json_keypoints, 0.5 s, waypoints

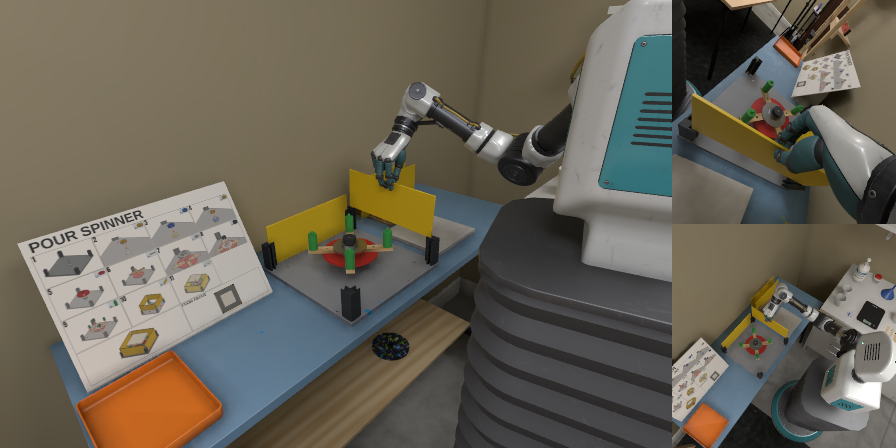R 465 -348 201, 5 1 -100, 28 96 2, 0, tips 15 38 124, 23 53 126, 6 54 125, -10 43 56, -22 42 51. Base. Camera 54 576 573, 49 -76 -44, -85 -52 -5
{"arm": {"points": [458.7, -348.6, 320.9, 461.8, -357.6, 200.8, 467.4, -338.2, 201.2], "thumb": [15.3, 38.0, 124.3], "index": [23.4, 52.8, 126.0], "middle": [5.9, 53.6, 125.2], "ring": [-10.2, 42.8, 56.0], "little": [-22.1, 41.9, 51.0]}, "base": [0.0, 0.0, 0.000]}

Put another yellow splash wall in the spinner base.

{"arm": {"points": [454.5, -347.9, 314.2, 457.7, -356.7, 194.1, 463.3, -337.5, 194.5], "thumb": [18.0, 52.9, 119.3], "index": [21.4, 42.8, 122.0], "middle": [5.5, 47.6, 122.2], "ring": [-10.5, 42.3, 55.8], "little": [-21.7, 42.0, 51.0]}, "base": [-0.1, 0.0, 0.000]}
